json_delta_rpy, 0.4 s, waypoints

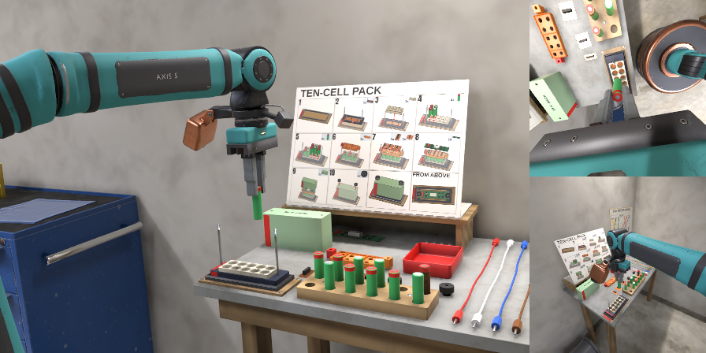R 497 156 196, 0 -1 -100, -80 -61 1, 17. Base. Camera 140 -806 412, 36 91 -19, 92 -38 -7

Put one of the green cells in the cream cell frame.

{"arm": {"position": {"x": -37.1, "y": 66.0, "z": -77.8}, "rotation": {"roll": 0.6, "pitch": 0.1, "yaw": 0.1}, "grip": 0.10}, "base": {"forward": 0.2, "left": -0.1, "turn_left": 0.0}}
